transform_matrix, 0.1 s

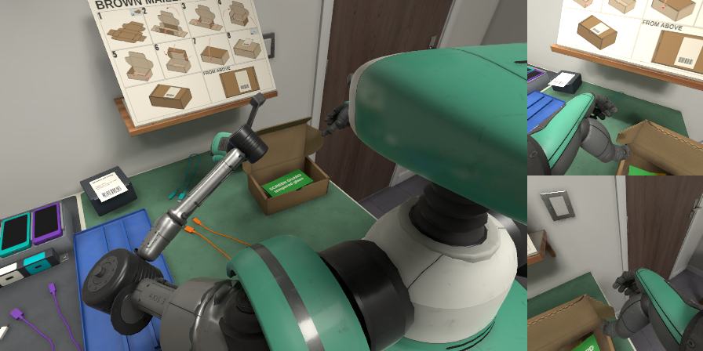R 554 -222 1048, 45 50 -74, 74 -67 0, 64, tips 15 7 124, 21 86 125, 4 86 125, -12 87 122, -27 87 110. L 554 68 1049, 45 -51 -74, -75 -67 0, 65, tips 15 -7 125, 21 -86 125, 4 -87 126, -13 -87 121, -28 -89 109. Base. Camera -72 279 1502, 70 -32 -64, -43 -90 -2
right matrix: 0.495 0.742 0.452 0.554 0.548 -0.671 0.501 -0.222 0.674 0.000 -0.738 1.048; gripper: 0.064; thumb: 0.015 0.007 0.124; index: 0.021 0.086 0.125; middle: 0.004 0.086 0.125; ring: -0.012 0.087 0.122; little: -0.027 0.087 0.110
left matrix: 0.492 -0.746 0.449 0.554 -0.548 -0.666 -0.506 0.068 0.677 0.002 -0.736 1.049; gripper: 0.065; thumb: 0.015 -0.007 0.125; index: 0.021 -0.086 0.125; middle: 0.004 -0.087 0.126; ring: -0.013 -0.087 0.121; little: -0.028 -0.089 0.109
base: 0.000 0.000 0.000

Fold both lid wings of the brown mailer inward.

right matrix: 0.384 0.852 0.356 0.564 0.590 -0.523 0.615 -0.232 0.710 -0.026 -0.704 1.048; gripper: 0.065; little: -0.027 0.089 0.109
left matrix: 0.385 -0.850 0.358 0.564 -0.587 -0.525 -0.616 0.077 0.712 0.027 -0.702 1.047; ring: -0.013 -0.088 0.122; little: -0.027 -0.089 0.109
